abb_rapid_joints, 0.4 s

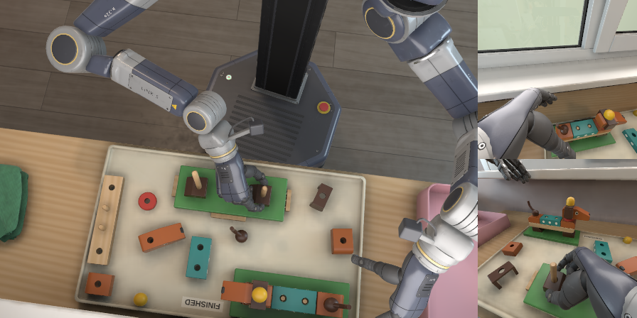R joints 32 62 -101 108 30 -48 91, 423 82 65, -12 57 -81, 98 20 0, 25, tips 16 19 124, 15 72 125, 6 45 63, -10 43 56, -22 42 51. L joints 62 65 -52 93 65 -77 45, 573 301 241, 19 -54 -82, -94 -34 1, 96, tips 15 12 123, 21 -106 124, 4 -106 125, -13 -107 122, -28 -104 102. Torso joints 458. Base. Camera 645 103 1053, -27 -9 -96, -33 94 0
T_ROB_R: MoveAbsJ [32.4,61.6,-100.8,107.8,30.0,-47.5,90.8], vmax, fine, tool0;
T_ROB_R: g_MoveTo 24.9;
T_ROB_R: Set_thumb [16.3,18.7,124.4];
T_ROB_R: Set_index [15.2,72.0,125.2];
T_ROB_R: Set_middle [6.3,45.1,62.8];
T_ROB_R: Set_ring [-10.5,42.8,56.1];
T_ROB_R: Set_little [-22.0,41.7,51.1];
T_ROB_L: MoveAbsJ [62.2,65.3,-51.7,92.8,65.2,-76.8,45.3], vmax, fine, tool0;
T_ROB_L: g_MoveTo 96.0;
T_ROB_L: Set_thumb [15.1,12.0,123.1];
T_ROB_L: Set_index [21.1,-105.7,124.2];
T_ROB_L: Set_middle [4.0,-106.2,125.3];
T_ROB_L: Set_ring [-12.5,-106.9,121.5];
T_ROB_L: Set_little [-28.1,-104.4,102.2];
Set_torso [457.9];
Set_base [0.0,0.0,0.0];

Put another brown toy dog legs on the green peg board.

T_ROB_R: MoveAbsJ [32.5,61.3,-101.1,107.6,29.8,-47.3,90.7], vmax, fine, tool0;
T_ROB_R: g_MoveTo 31.2;
T_ROB_R: Set_thumb [16.5,13.7,124.4];
T_ROB_R: Set_index [16.3,77.0,125.3];
T_ROB_R: Set_middle [6.3,44.4,62.6];
T_ROB_R: Set_ring [-10.7,43.1,56.0];
T_ROB_R: Set_little [-21.4,40.9,51.2];
